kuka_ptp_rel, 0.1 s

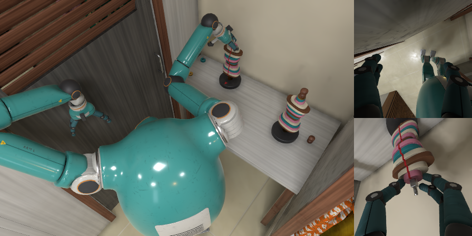R joints 84 -8 68 98 -81 -86 -65, 490 -490 271, 13 -60 -79, 99 3 14, 31, tips 0 -25 146, 12 27 147, -12 20 145. L joints -6 140 33 137 -53 66 -29, 266 245 277, 6 8 -100, 6 -100 -8, 126, tips 0 75 145, 12 -74 147, -12 -74 147. Torso joints 485. Base. Camera -395 -12 1113, 56 -8 -82, -30 -95 -10

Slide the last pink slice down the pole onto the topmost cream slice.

R: PTP_REL {A1 0.14, A2 0.05, A3 -0.08, A4 -0.10, A5 -0.12, A6 -0.12, A7 0.02}
R: GRIP(33.2)
R: SET_thumb({thumb_x 0.0, thumb_y -2.5, thumb_z 0.0})
R: SET_index({index_x 0.0, index_y 2.2, index_z 0.1})
R: SET_middle({middle_x 0.0, middle_y 1.4, middle_z -0.6})
